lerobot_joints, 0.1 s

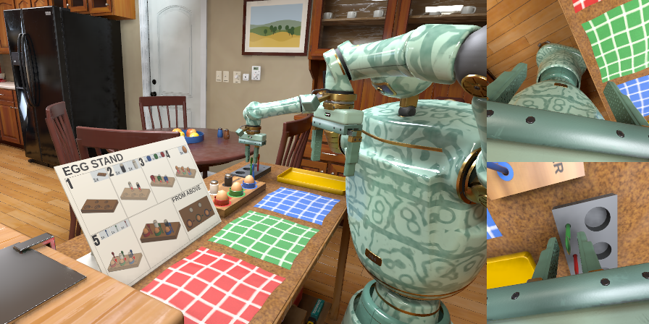R joints 78 121 -77 97 131 -93 -36, 243 -665 875, 0 0 -100, 64 -77 0, 27. L joints 148 17 -92 112 164 -103 125, 348 13 1064, 0 0 -100, 0 -100 0, 110. Torso joints 193. Base. Camera 788 571 1252, -37 -89 -28, -93 37 4
{"right_j1.pos": 77.9, "right_j2.pos": 121.3, "right_j3.pos": -77.0, "right_j4.pos": 96.9, "right_j5.pos": 130.6, "right_j6.pos": -92.8, "right_j7.pos": -36.1, "right_grip.pos": 25, "left_j1.pos": 148.1, "left_j2.pos": 16.5, "left_j3.pos": -91.6, "left_j4.pos": 112.1, "left_j5.pos": 164.0, "left_j6.pos": -102.7, "left_j7.pos": 125.1, "left_grip.pos": 100, "t1.pos": 192.6, "forward.pos": 0.0, "left.pos": 0.0, "turn_left.pos": 0.0}

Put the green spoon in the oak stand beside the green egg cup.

{"right_j1.pos": 78.7, "right_j2.pos": 121.2, "right_j3.pos": -77.8, "right_j4.pos": 97.0, "right_j5.pos": 129.9, "right_j6.pos": -92.7, "right_j7.pos": -36.0, "right_grip.pos": 25, "left_j1.pos": 148.1, "left_j2.pos": 16.5, "left_j3.pos": -91.6, "left_j4.pos": 112.1, "left_j5.pos": 164.0, "left_j6.pos": -102.7, "left_j7.pos": 125.1, "left_grip.pos": 100, "t1.pos": 192.6, "forward.pos": 0.0, "left.pos": 0.0, "turn_left.pos": 0.0}
